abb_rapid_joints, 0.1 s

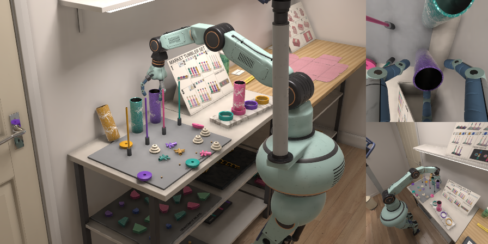R joints 5 57 50 3 60 13, 703 -44 155, 13 3 -99, 94 -32 11, 80, tips 0 -48 147, 41 24 147, -42 24 146. Torso joints 312. Base. Camera -680 1596 1057, 53 -72 -44, -80 -59 0
MoveAbsJ [4.5,57.3,50.0,3.4,60.3,12.9], vmax, fine, tool0;
g_MoveTo 80.0;
Set_thumb [0.0,-48.0,146.6];
Set_index [41.4,23.8,146.6];
Set_middle [-41.9,23.9,146.2];
Set_torso [311.7];
Set_base [0.0,0.0,0.0];

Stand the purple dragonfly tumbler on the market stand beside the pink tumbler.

g_MoveTo 73.3;
Set_thumb [0.0,-43.0,146.6];
Set_index [37.4,21.8,146.5];
Set_middle [-36.9,21.9,146.2];
